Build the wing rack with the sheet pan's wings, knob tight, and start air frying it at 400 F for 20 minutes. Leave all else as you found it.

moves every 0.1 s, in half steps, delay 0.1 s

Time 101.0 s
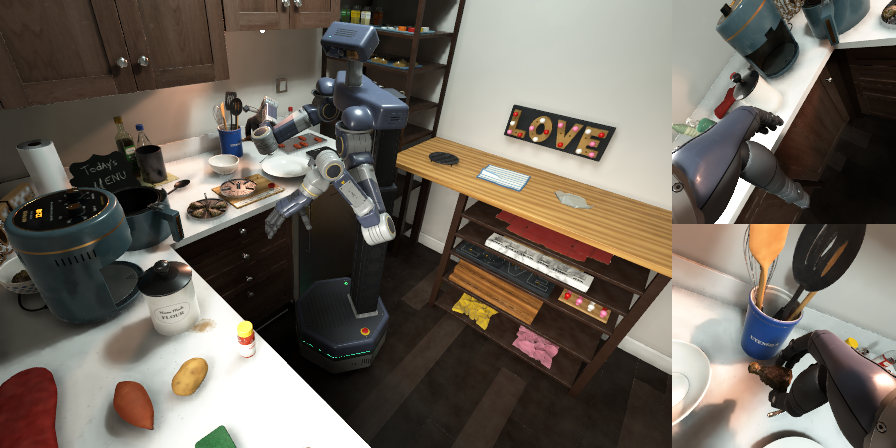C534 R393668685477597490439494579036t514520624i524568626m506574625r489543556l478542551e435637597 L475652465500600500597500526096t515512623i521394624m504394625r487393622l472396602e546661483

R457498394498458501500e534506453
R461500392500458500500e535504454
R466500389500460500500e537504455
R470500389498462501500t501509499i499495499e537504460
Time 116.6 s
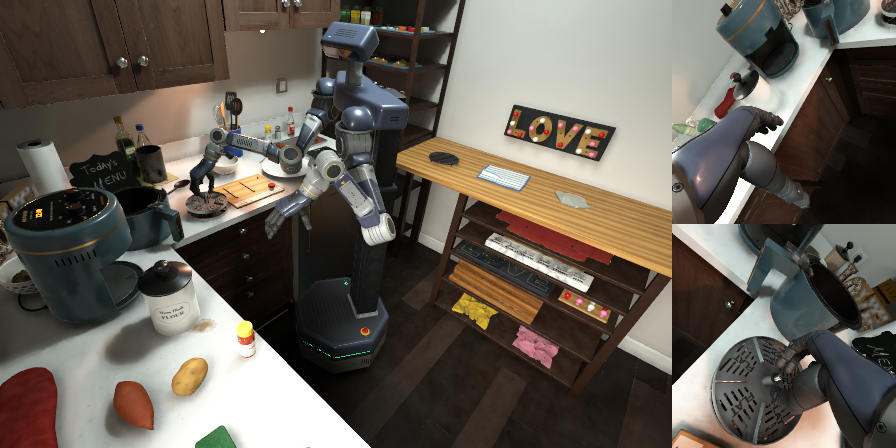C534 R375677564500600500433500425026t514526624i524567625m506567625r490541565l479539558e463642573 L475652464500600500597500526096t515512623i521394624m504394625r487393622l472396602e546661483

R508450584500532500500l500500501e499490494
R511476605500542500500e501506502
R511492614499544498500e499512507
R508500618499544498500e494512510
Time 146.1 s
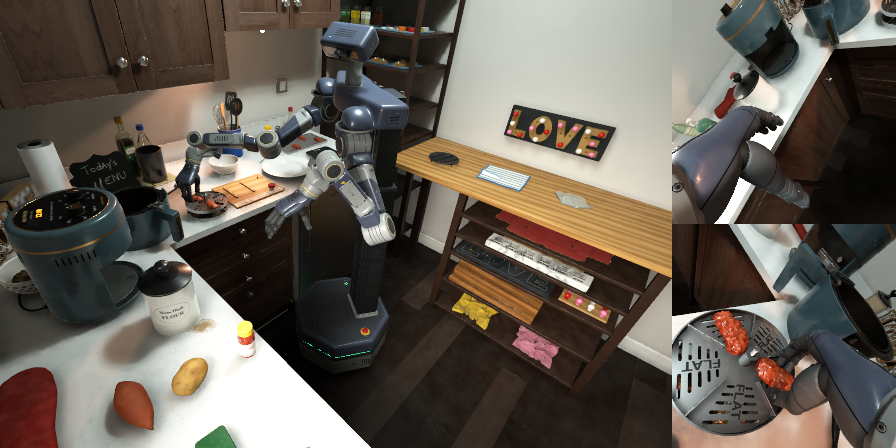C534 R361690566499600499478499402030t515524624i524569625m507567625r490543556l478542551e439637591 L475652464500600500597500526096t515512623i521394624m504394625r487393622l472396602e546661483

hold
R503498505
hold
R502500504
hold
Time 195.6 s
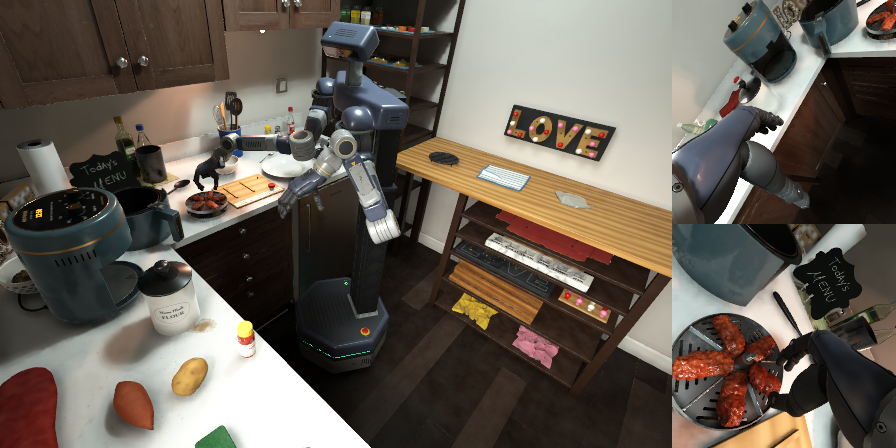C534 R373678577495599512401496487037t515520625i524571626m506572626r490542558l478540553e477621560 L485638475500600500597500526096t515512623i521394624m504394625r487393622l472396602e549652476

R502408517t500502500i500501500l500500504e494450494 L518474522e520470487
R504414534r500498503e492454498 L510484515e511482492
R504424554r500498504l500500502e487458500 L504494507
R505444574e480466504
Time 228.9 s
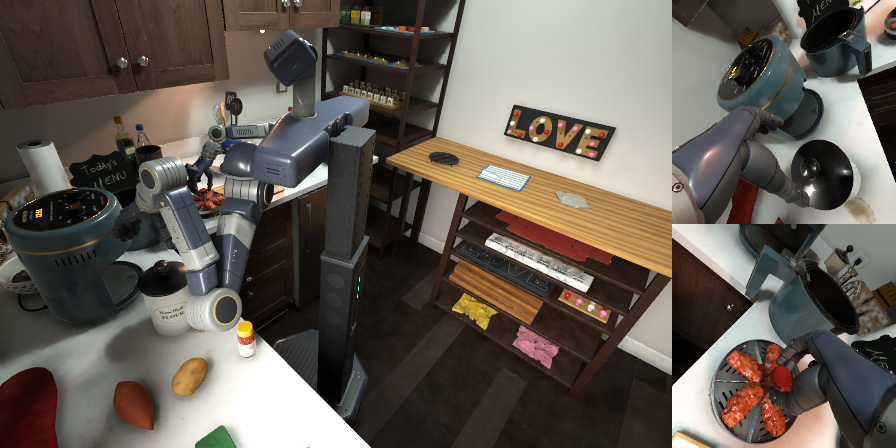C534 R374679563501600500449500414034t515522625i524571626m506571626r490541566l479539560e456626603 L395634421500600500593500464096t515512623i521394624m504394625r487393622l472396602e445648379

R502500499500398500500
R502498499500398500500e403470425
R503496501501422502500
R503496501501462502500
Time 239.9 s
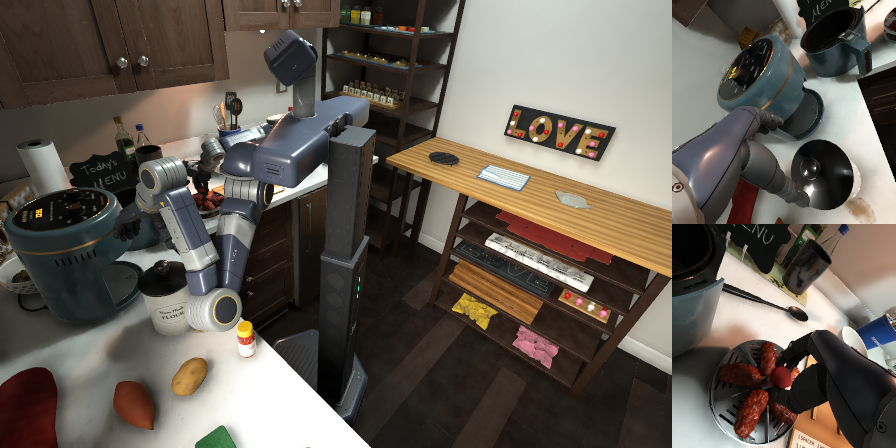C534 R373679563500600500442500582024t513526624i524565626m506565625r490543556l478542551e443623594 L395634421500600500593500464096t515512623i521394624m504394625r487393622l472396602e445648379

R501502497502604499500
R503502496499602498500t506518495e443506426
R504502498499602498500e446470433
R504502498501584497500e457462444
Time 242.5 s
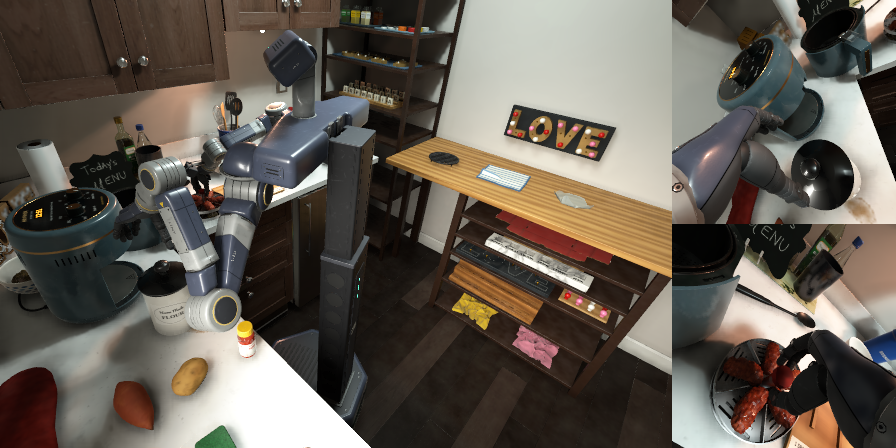C534 R373680562501600500410501543034t515522624i523571625m506571625r490540565l479539558e453609604 L395634421500600500593500464096t515512623i521394624m504394625r487393622l472396602e445648379

R503498501498408501500l500500501e551468527
R501496502498426501500
R499496503498440501500e521480509
R499498503498444501500
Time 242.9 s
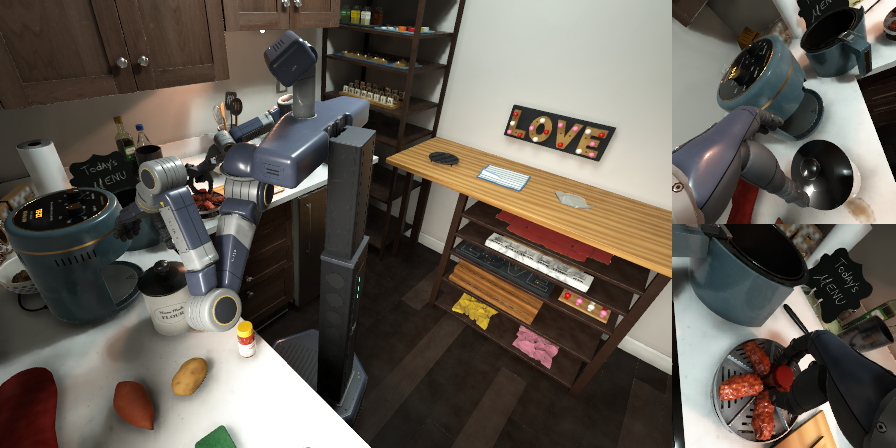C534 R373680562501600500401501484034t515522624i523571625m506571625r490540566l479539559e461603608 L395634421500600500593500464096t515512623i521394624m504394625r487393622l472396602e445648379

R499498503498444501500
R501498502500442500500
R503500501501442502500e506578499
R502500499499436503500e498600488
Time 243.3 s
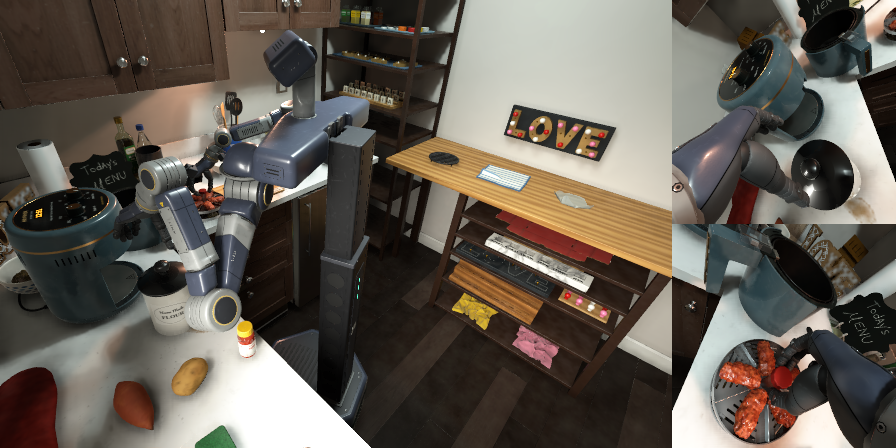C534 R373680563500600500417500444034t515522624i523571625m506571625r490540566l479539559e463614609 L395634421500600500593500464096t515512623i521394624m504394625r487393622l472396602e445648379

R503500501500422500500e472586472
R503500501502410499500
R502500499500402500500
R502500499501398502500e411488443
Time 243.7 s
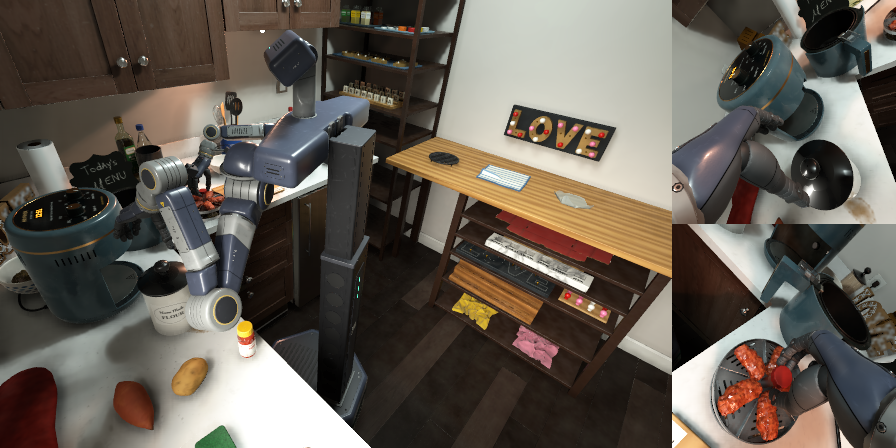C534 R373680563501600500469500405034t515522624i523571625m506571625r490540566l479539559e453626601 L395634421500600500593500464096t515512623i521394624m504394625r487393622l472396602e445648379

R502500499501396502500
R502496499500406500500e408468420
R502496499500446500500
hold
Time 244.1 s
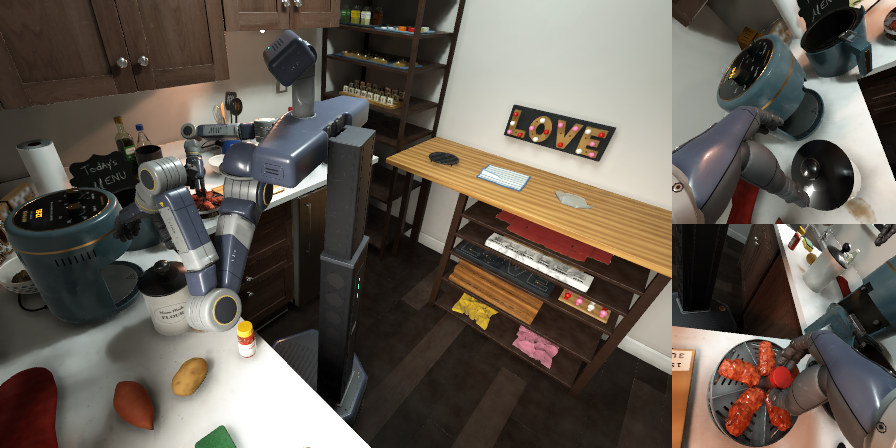C534 R372680562500600499530499405034t515522624i523571625m506571625r490540566l479539559e436621588 L395634421500600500593500464096t515512623i521394624m504394625r487393622l472396602e445648379

Rt500501500
hold
hold
R503500501t500501500
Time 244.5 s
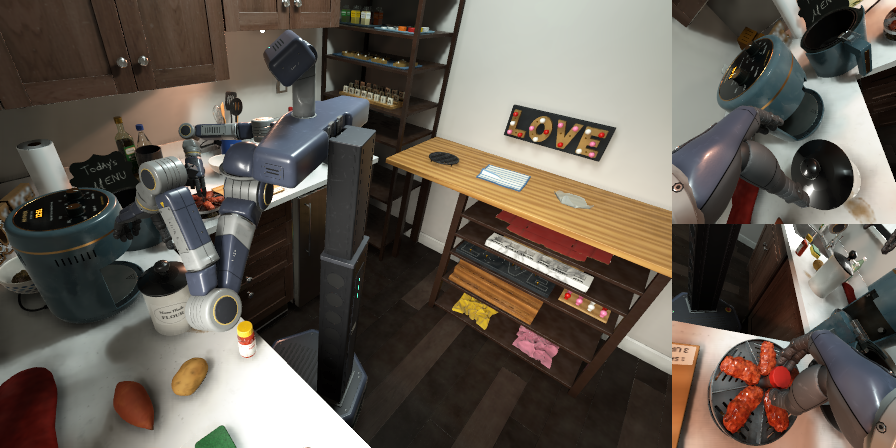C534 R373680562500600499531499405033t515523624i523571625m506571625r490540566l479539559e436621588 L395634421500600500593500464096t515512623i521394624m504394625r487393622l472396602e445648379

Rt500505500i500496500m500495500
R503498501500498500500
Rt500501500m500495500
R504498500500500500500t500499500i500501500m500495500
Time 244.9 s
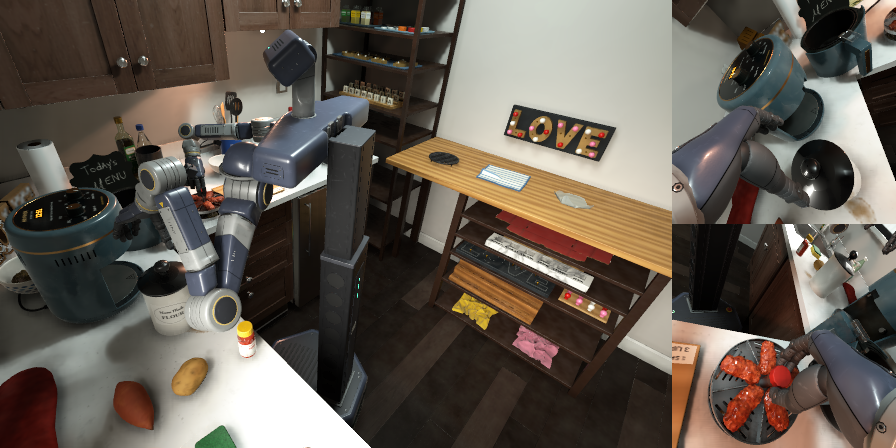C534 R373680563500600500532500405028t515525625i523568625m506567625r490540566l479539559e436621588 L395634421500600500593500464096t515512623i521394624m504394625r487393622l472396602e445648379

Rt500503499i501500500m500499500
Rt501511498i500497500m500497499r500500499l500500499
Rt501516497i499494499m500496498r500500497l501500497
Rt501510498i499497499m500497498
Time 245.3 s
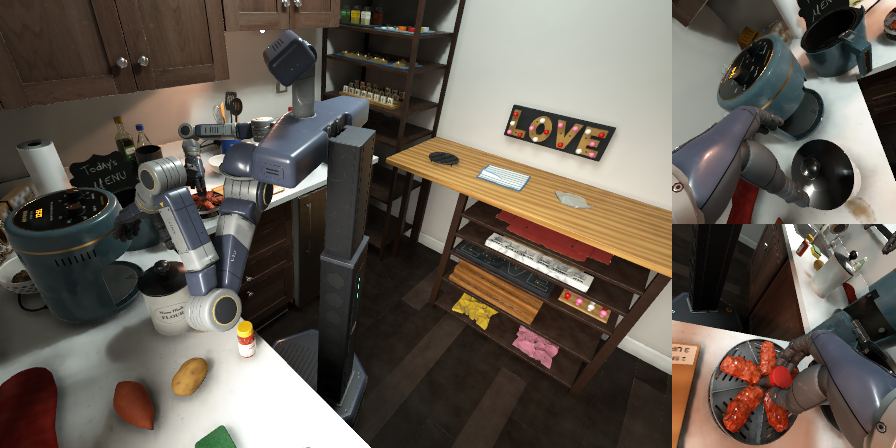C534 R373680563500600500531500405026t515526624i524567625m506566626r490540565l479539558e436621588 L395634421500600500593500464096t515512623i521394624m504394625r487393622l472396602e445648379

R503500501500526500500t501510498i499497499m500496498r500500497
R503500501502568499500t501511497i500496499m500495498r500500497l501500498e563512559
R505500502501594502500t501513497i500494499m500494498l500500498
R505500502501602502500t501514497m500494498r500500497l500500498e593512568
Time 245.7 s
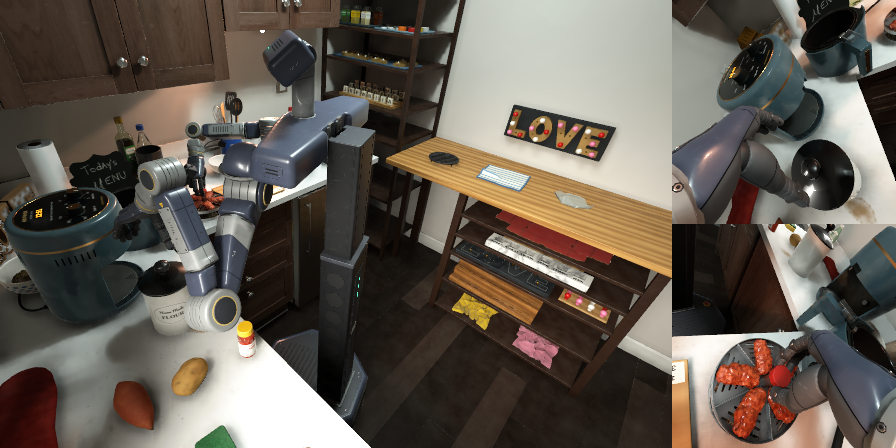C534 R373680563500600501488501401025t514527624i524567625m506566625r491540561l479539555e448623598 L395634421500600500593500464096t515512623i521394624m504394625r487393622l472396602e445648379

R505500502498602501500t503515496i499493498m500493497r500500497l500500498
R504500500498600501500t504517495m500492497l500501498e569472545
R504498498500588500500i498492498r500501497l500501498e540424533
R504500498500570500500l500501498e511398517
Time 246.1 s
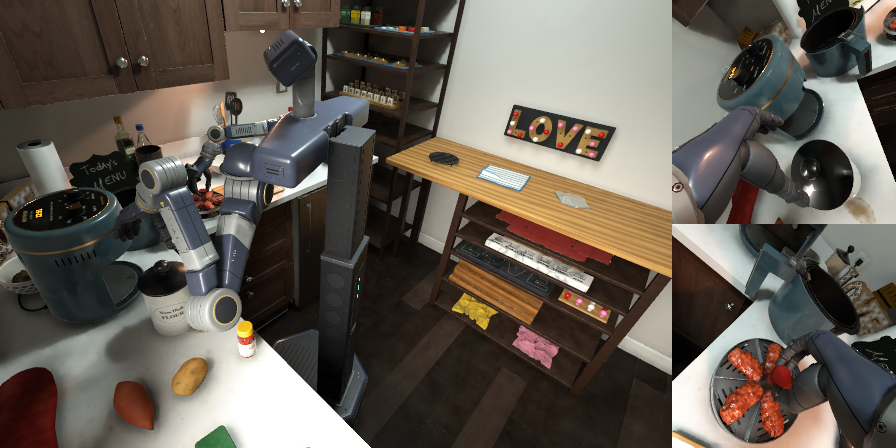C534 R373680563501600500425501434024t513527624i524567625m506566625r491540558l479540553e462616608 L395634421500600500593500464096t515512623i521394624m504394625r487393622l472396602e445648379

R504500498501558502500e493398499
R504500498501554502500r499501499l500501499
R502500499500550500500e471416475
R504500498500548500500e462416463
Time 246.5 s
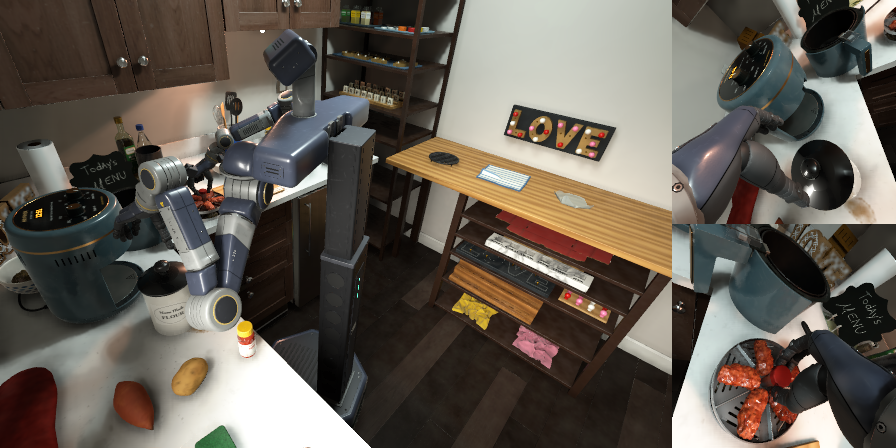C534 R373680563500600500404500471024t514527624i524567625m506566625r490541557l478541551e459595606 L395634421500600500593500464096t515512623i521394624m504394625r487393622l472396602e445648379

R503500496502546499500t505516496r500502499
R503500496502546499500
R503500496500552500500
R501500497500570500500e467516484
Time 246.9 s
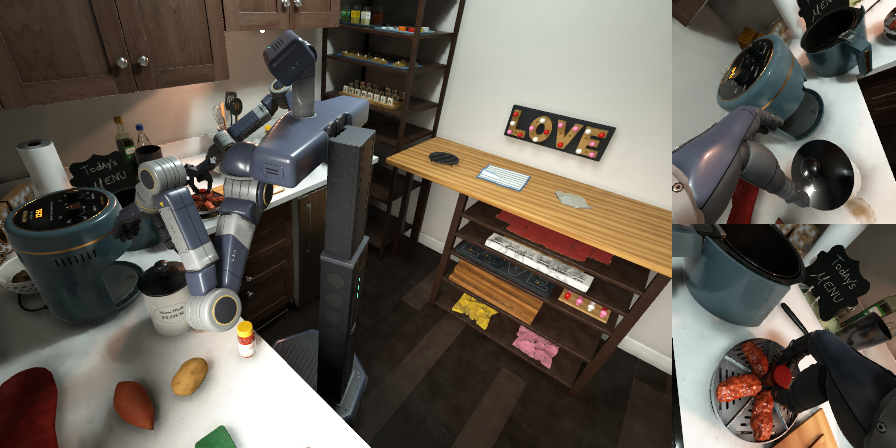C534 R373680563501600499400501508025t514527624i524567625m506566625r490543556l478541551e455589602 L395634421500600500593500464096t515512623i521394624m504394625r487393622l472396602e445648379

R501500497503584501500
R498500496503594501500e436520457
R498500496502600499500
R498498496502602499500e429526438
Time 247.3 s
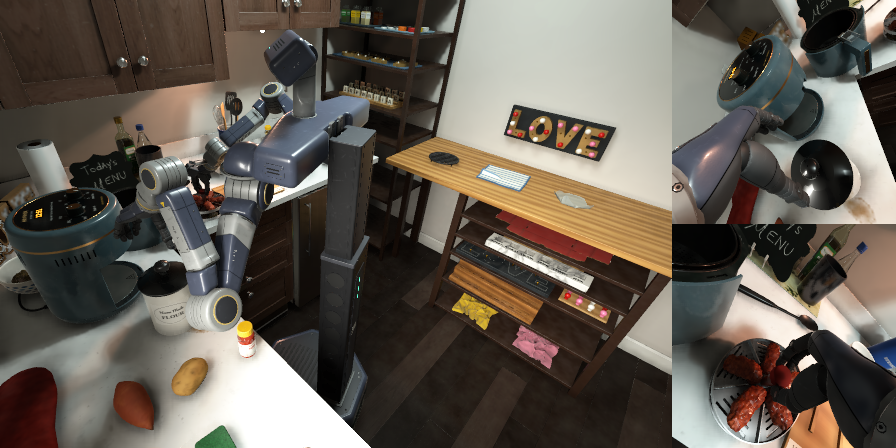C534 R373680563500600499429501570025t514527624i524567625m506566625r490543556l478541551e442593594 L395634421500600500593500464096t515512623i521394624m504394625r487393622l472396602e445648379

R497500499502604499500
R497500499502604499500e440536434
R497498499502602499500
R497498499502602499500e455542436
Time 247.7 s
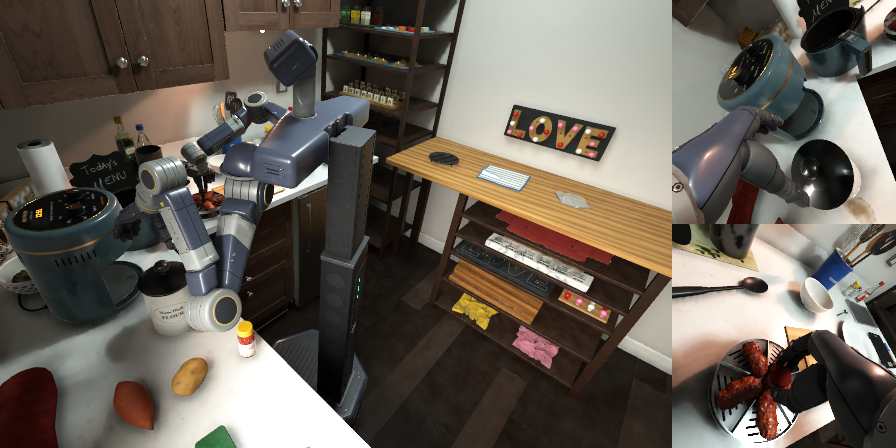C534 R373680562500600499499501600025t514527624i523567625m506566625r490543556l478541551e430601581 L395634421500600500593500464096t515512623i521394624m504394625r487393622l472396602e445648379

R500500500502596499500
R501500502502560499500t506517495
hold
hold
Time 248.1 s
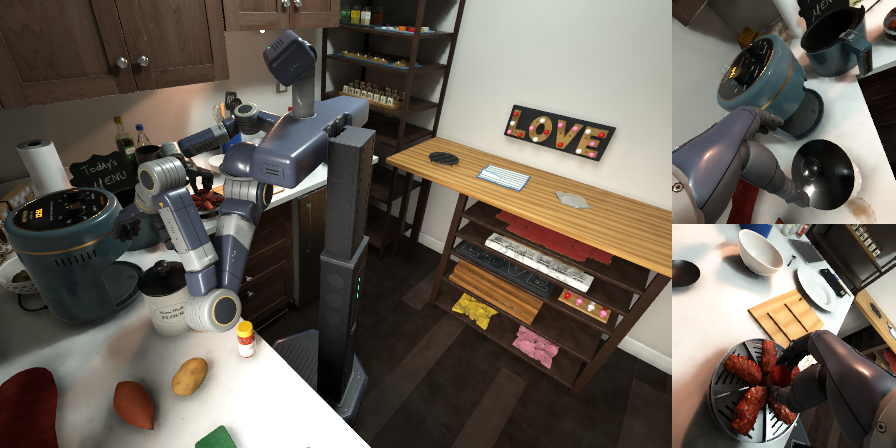C534 R373680562500600500544500590025t515527624i523567625m506566625r490543556l478541551e425606574 L395634421500600500593500464096t515512623i521394624m504394625r487393622l472396602e445648379

R502498504500500500500
Rt503513497i499494498m499494498
Rt500504499i500498499m500498499
Rt499499500i500501500m500501500
Rt500498500i500502500m501503500
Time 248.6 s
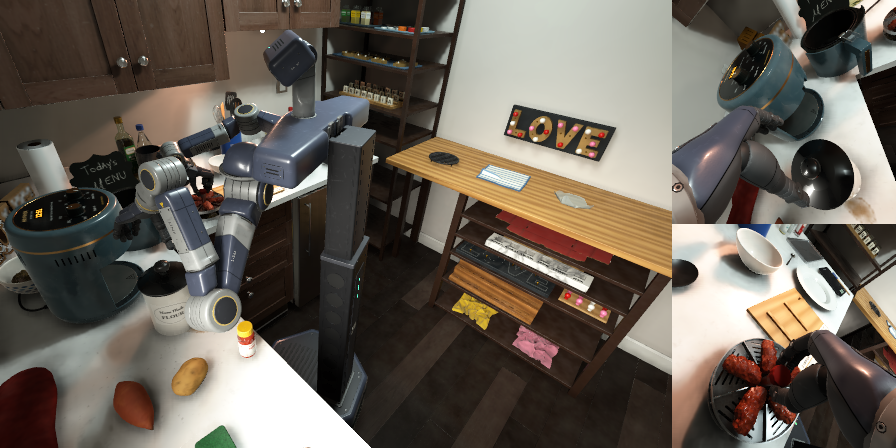C534 R373680562500600500544500590026t516526624i524568625m506566625r490543556l478541551e425606574 L395634421500600500593500464096t515512623i521394624m504394625r487393622l472396602e445648379

Rt500497500i500503500m500504500
R503500501i500503500
Ri500501500
Rr500499502l500499502
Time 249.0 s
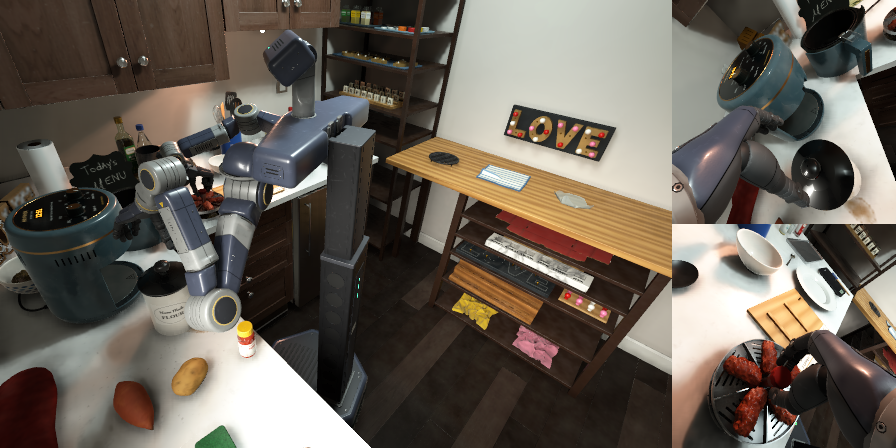C534 R373680562500600500544500590032t515523624i524571625m506570625r490543556l478541551e425606574 L395634421500600500593500464096t515512623i521394624m504394625r487393622l472396602e445648379

R503498501500494500500m500501500r500498504l500499503
R500498500500458500500r500497505e512478518
R500498500500418500500r500499506l501499505
R503498501500402500500e533458550
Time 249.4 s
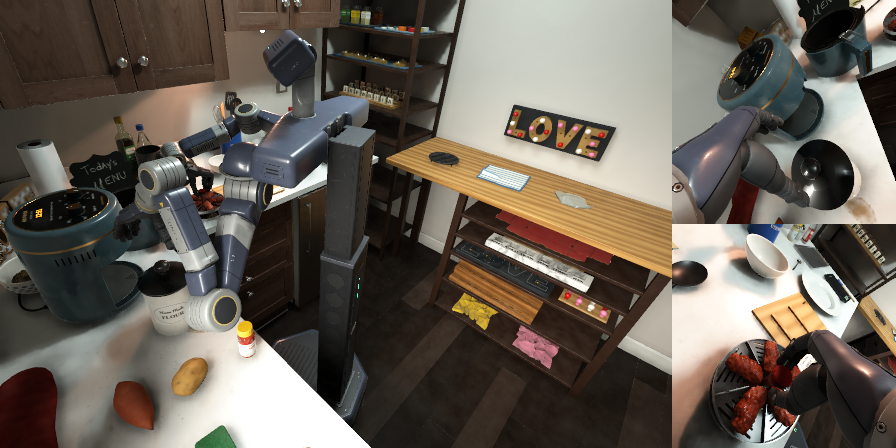C534 R372680562500600500522500598033t515523624i524570625m506571625r490541560l478540554e428602578 L395634421500600500593500464096t515512623i521394624m504394625r487393622l472396602e445648379

R504498500498398501500r500500504l500500503
R504498500498398501500l500500502e550466560
R503498501500400500500r500500502l500500502
R504498503500400500500i500501500r500500501e562476558
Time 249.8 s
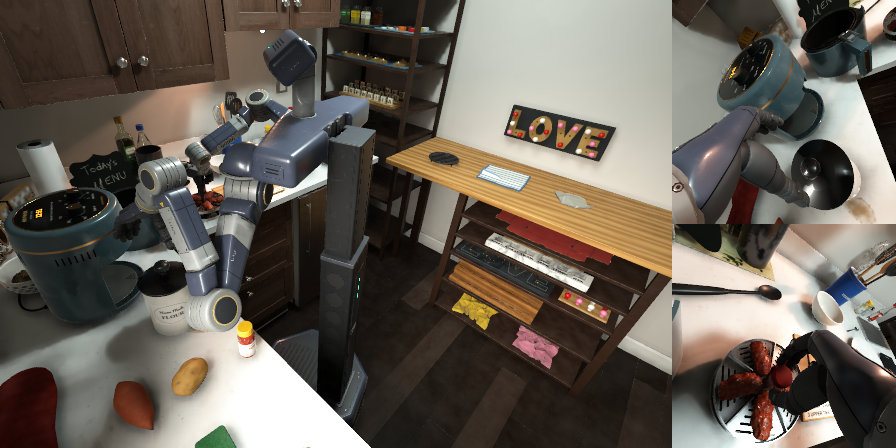C534 R372680562500600500447500585033t515523624i524570625m506571625r490540565l478540558e439594591 L395634421500600500593500464096t515512623i521394624m504394625r487393622l472396602e445648379

R503500501498400501500r500500501e568476555
R503500501498406501500
R503498501498412501500e551482532
R503498501498426501500e531468511
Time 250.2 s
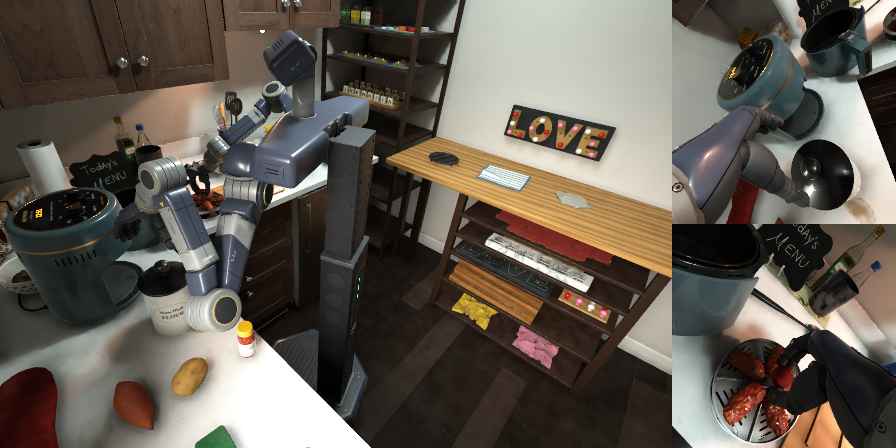C534 R373680562501600500403501526033t515523624i524571625m506571625r490540566l478540559e452590601 L395634421500600500593500464096t515512623i521394624m504394625r487393622l472396602e445648379

R501498502498446501500
R499498503498456501500
R499498503500458500500
R499498503501456502500e521550527
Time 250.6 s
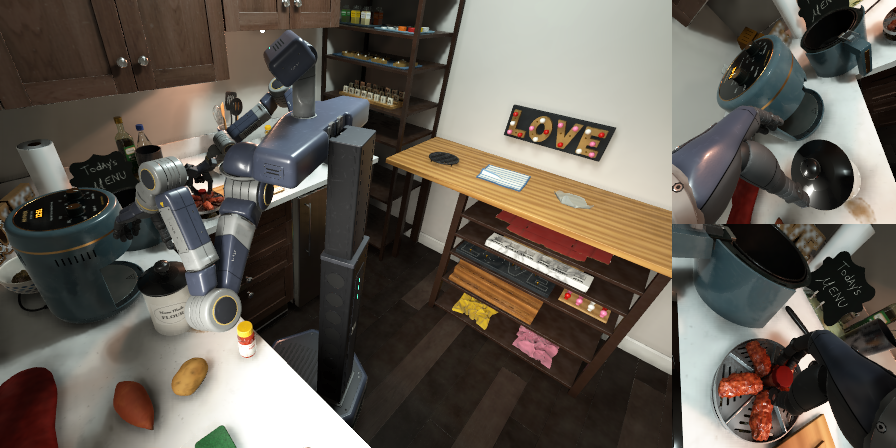C534 R373680562501600500401501484034t515523624i524571625m506571625r490540566l478540559e455587602 L395634421500600500593500464096t515512623i521394624m504394625r487393622l472396602e445648379

R503500501500452500500e536596542
R503500501500448500500e531620533
R503498501500446500500e519616515
R503498501501442502500e506610499
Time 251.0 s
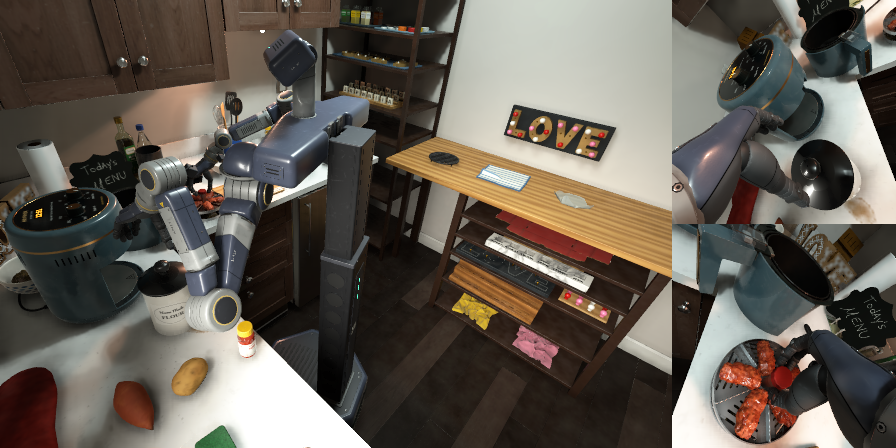C534 R373680562501600500414501449034t515523624i524571625m506571625r490540566l478540559e462610608 L395634421500600500593500464096t515512623i521394624m504394625r487393622l472396602e445648379

R501500502501428502500e484604479
R502502499500412500500
R502500499500404500500
R502500499500400500500
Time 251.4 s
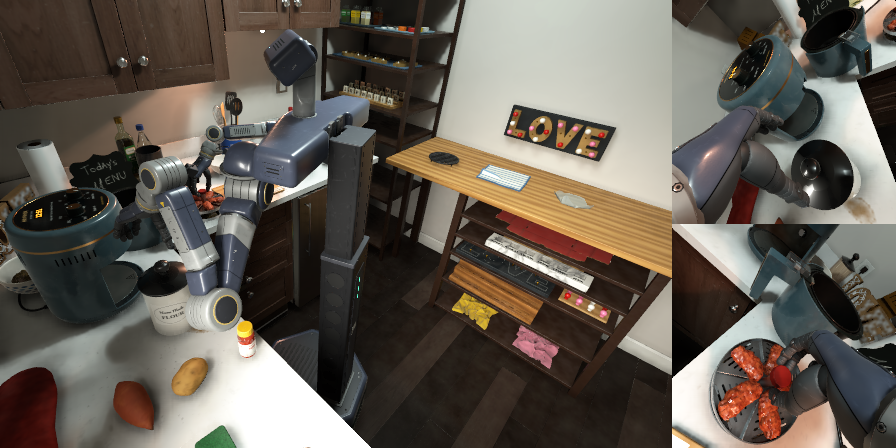C534 R372680563500600500456500410034t515523624i524571625m506571625r490540566l478540559e454625602 L395634421500600500593500464096t515512623i521394624m504394625r487393622l472396602e445648379

R503498501503396501500e404478431
R503498501503402501500
R502496499500438500500e437474441
R503496501500476500500
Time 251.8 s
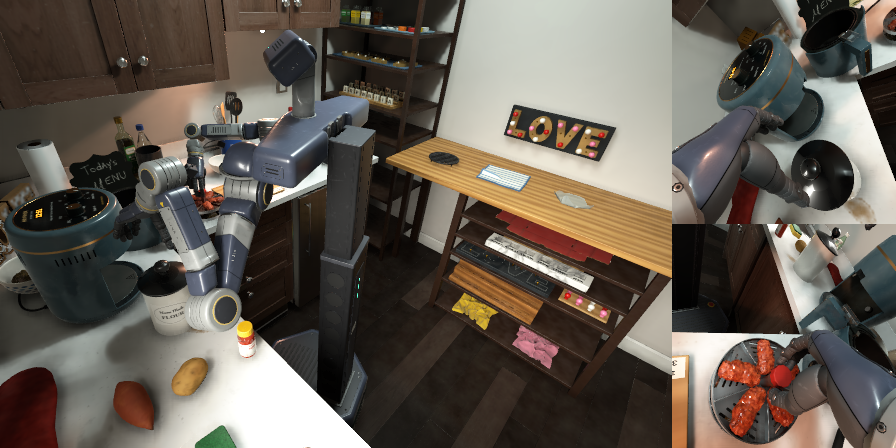C534 R372680562500600499527499404034t515523624i524571625m506571625r490540566l478540559e436621588 L395634421500600500593500464096t515512623i521394624m504394625r487393622l472396602e445648379

R505496504
hold
Rt500504500i500498500m500498500
Rt500505500i500496500m500496500
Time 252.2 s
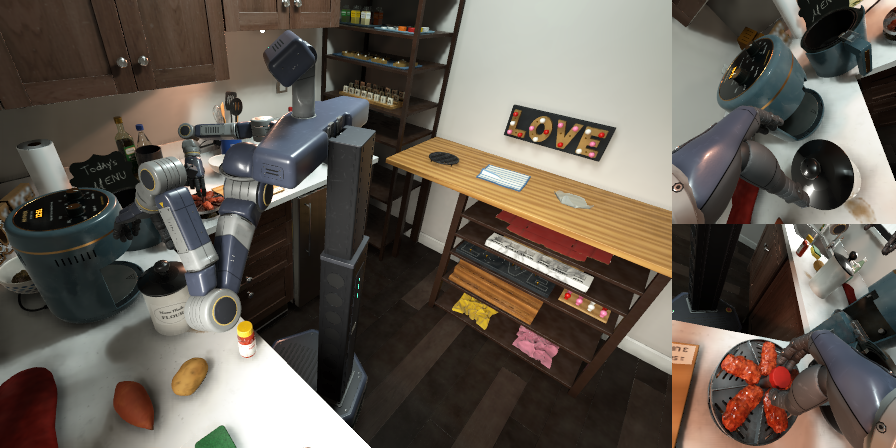C534 R373680562500600499532499405034t515522624i524571625m506571625r490540566l478540559e435620588 L395634421500600500593500464096t515512623i521394624m504394625r487393622l472396602e445648379

Rt500505500
Rt499500500i500496500m500496500
Ri500499500m500496500
Rt499501499i500501500m500501500
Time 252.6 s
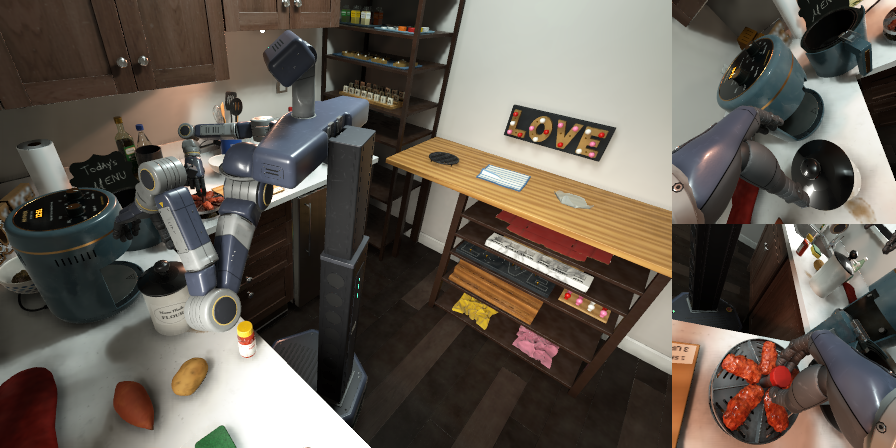C534 R372680562500600500532500405028t515524625i524568625m506566625r490540566l478540559e435620588 L395634421500600500593500464096t515512623i521394624m504394625r487393622l472396602e445648379

Rt500509498i500498499m500499499r500500499
Rt501515497i499495499m500497498r500500497l500500497
R503500501500506500500t501509498i500497499m500497499l501500497
R503500501502540499500t501509498i499496499m500496499r500500497
R504500503503580501500t502510498i499495499m500495499r500500497l501501498
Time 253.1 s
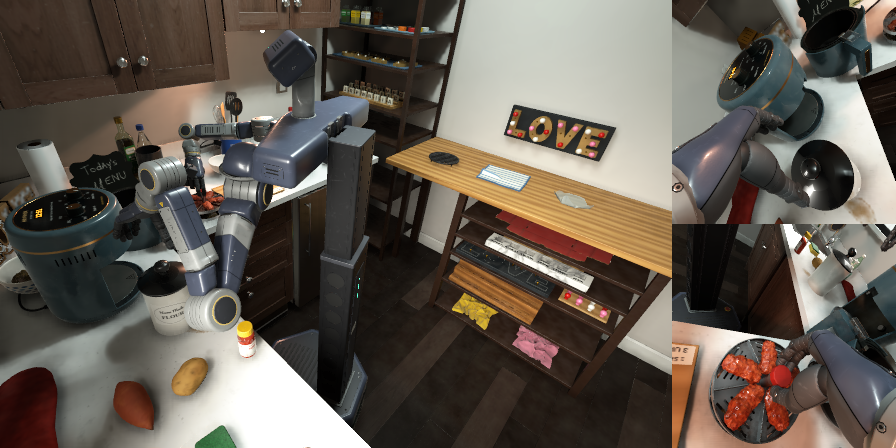C534 R372680563501600501519501402026t515527624i524568625m506567625r490540563l479540557e439621591 L395634421500600500593500464096t515512623i521394624m504394625r487393622l472396602e445648379

R505500502501598502500t502512497i499494499l500500498e592514576
R505500502499602503500t502514497i499493499m500494498r500500497l500500498
R503500501498598501500t502515496i499492498m500493497r500500497l500500498e581496550
R502500499498594501500t503516496m500492497l500501498e557456540
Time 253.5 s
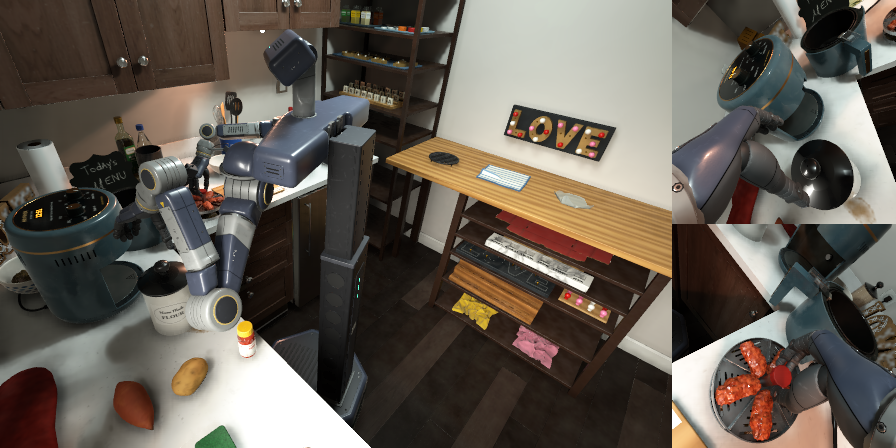C534 R373680563500600501446501416025t515527624i524568625m506567625r490540560l479540554e458622605 L395634421500600500593500464096t515512623i521394624m504394625r487393622l472396602e445648379

R502500499500580500500r500501497l500501498e533416528
R504500498500564500500l500501498e504396507 Le498502501
R502500499500556500500e490398494
R502500499500554500500r499501499l500501499
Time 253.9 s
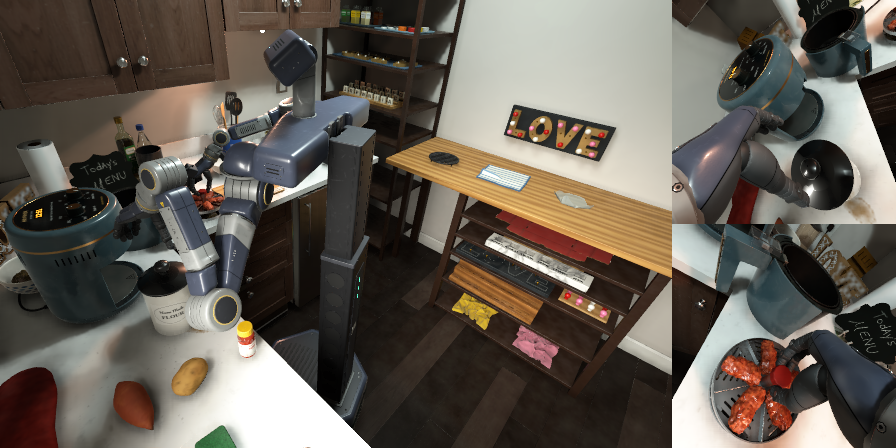C534 R373680563500600501411501454025t515527624i524567625m506566625r491541557l478541552e461601608 L395634421500600500593500464096t515512623i521394624m504394625r487393622l472396602e445648379

R504500498500550500500
R504500498498548501500e475444475
R504500498498548501500r500502499
R502500499500548500500
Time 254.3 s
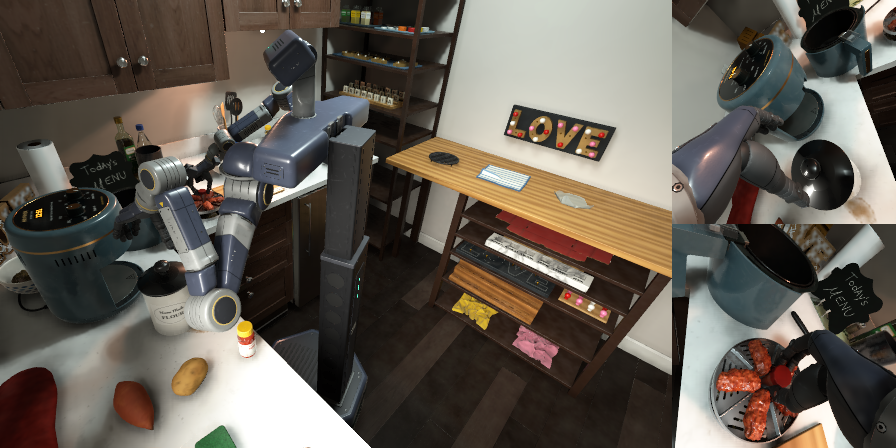C534 R373680563500600500401500490025t515528624i524568625m506567625r490542556l478542551e456589603 L395634421500600500593500464096t515512623i521394624m504394625r487393622l472396602e445648379

R502500499500558500500
R502500499500576500500e464526483
R502500499500590500500e447524469
R499500498501598502500
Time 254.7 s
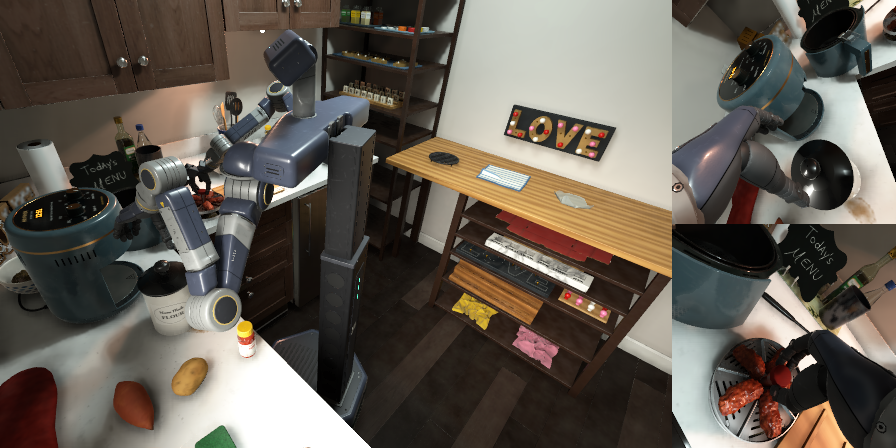C534 R373680562500600500409500542025t515528624i524568625m506567625r490543556l478542551e449592599 L395634421500600500593500464096t515512623i521394624m504394625r487393622l472396602e445648379

R500500500501602502500e430526444
R500500500500604500500
R498500501500604500500e436532434
R500500500500604500500
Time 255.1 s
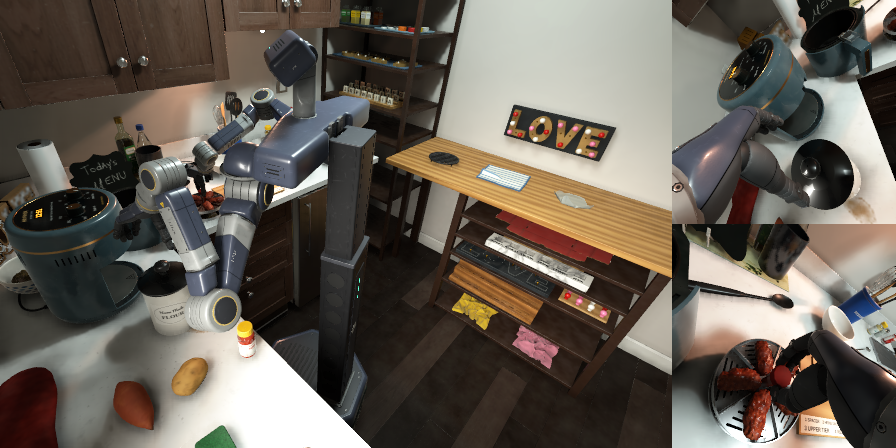C534 R373680562499600500465500594025t515527624i524567625m506566625r490543556l478542551e434598587 L395634421500600500593500464096t515512623i521394624m504394625r487393622l472396602e445648379

R501500502500604500500e450540436
R503500501499604498500
R504500500499590498500
R504500500499552498500t504517495
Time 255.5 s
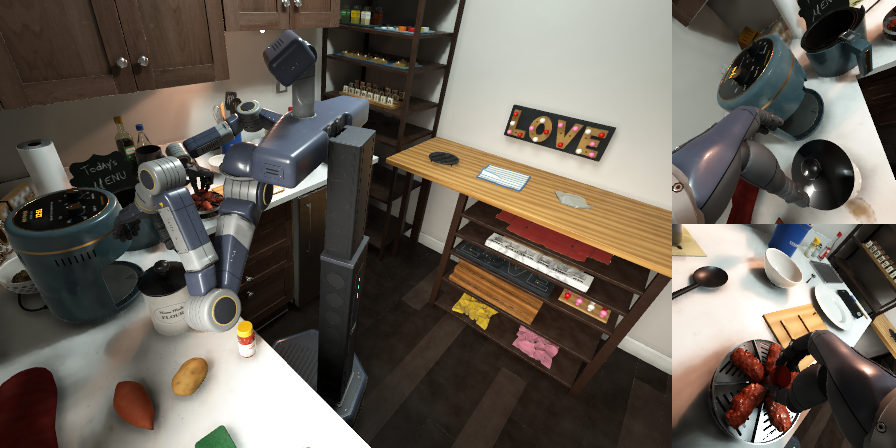C534 R372680562499600501537500593025t515527624i524567625m506566625r490543556l478542551e426606575 L395634421500600500593500464096t515512623i521394624m504394625r487393622l472396602e445648379

hold
R505500502
hold
hold
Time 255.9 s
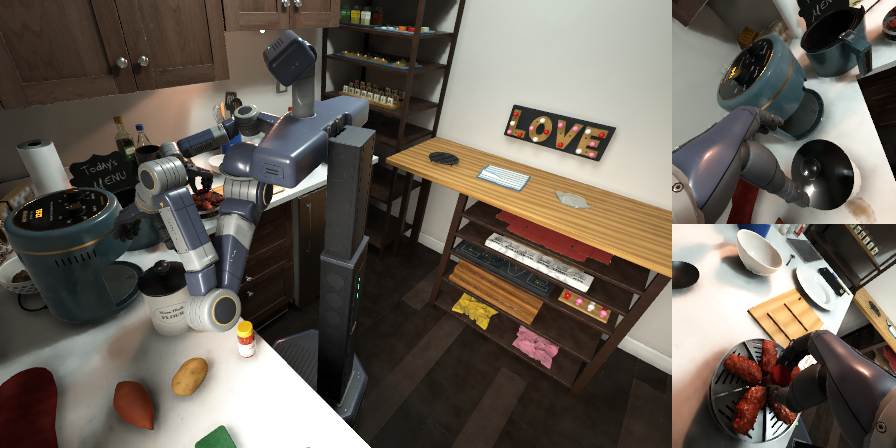C534 R372680562500600501544500590024t517527624i524567625m506566625r490543556l478542551e425608574 L395634421500600500593500464096t515512623i521394624m504394625r487393622l472396602e445648379

Rt502515496m500494498
Rt501507498i499497499m500497499
Rt500499500i500501500m500501500
Rt500498500i500502500m500502500
Rt500497500i500503500m500503500
hold
Rt500499500i500501500
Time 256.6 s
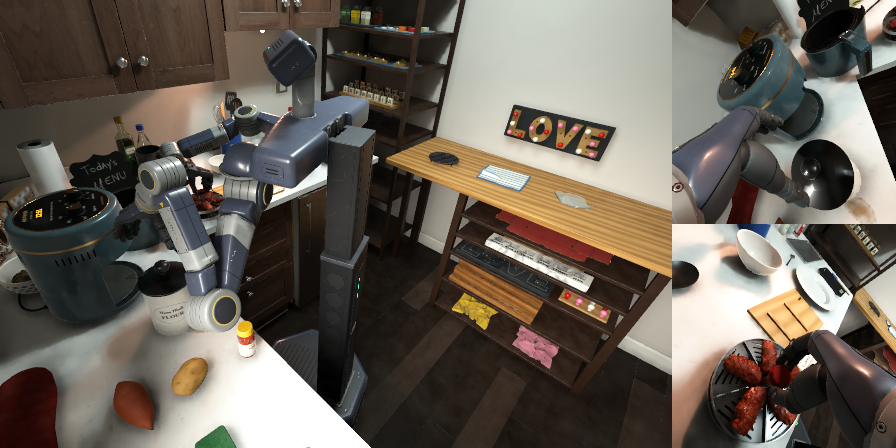C534 R372680562500600500544500590030t516524624i524570625m506569625r490543556l478542551e425608574 L395634421500600500593500464096t515512623i521394624m504394625r487393622l472396602e445648379

R501498502500470500500t500499500i500499500m500501500r500499501l500500501e506482511
R500498500500428500500t499499500i500499500r500498503l501498503
R501498502500404500500i500500501m500501500r500498507l501497504e532464551
R503498501500398500500i500501500r500500505l500499504
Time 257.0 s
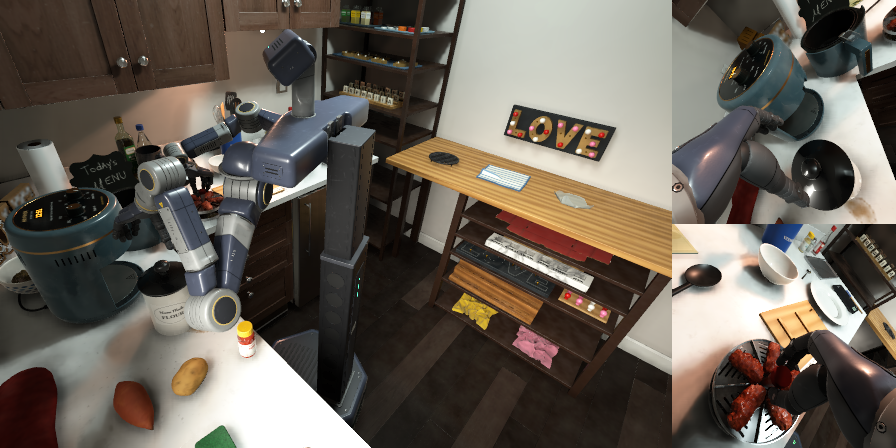C534 R372680562500600501509499600032t516523624i524570625m506570625r490542558l478541553e429602581 L395634421500600500593500464096t515512623i521394624m504394625r487393622l472396602e445648379

R505498502500398500500i500501500r500499503l500500503e547466559
R504500500497400499500r500500502l500500503e554466560
R503500501497400499500r500500502
R503498501498400501500r500500502e567478557
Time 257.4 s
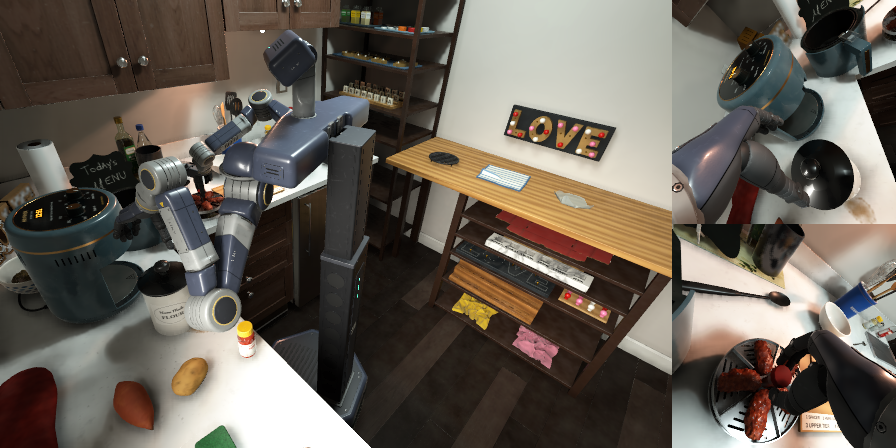C534 R372680562501600500436500577033t516523624i524571625m506570625r490541563l478540557e442595594 L395634421500600500593500464096t515512623i521394624m504394625r487393622l472396602e445648379

R504498503500400500500r500500502l500500502
R503498501500402500500e558474537
R503500501498418501500r500499501l501500501e535466515
R501498502498440501500r500499501
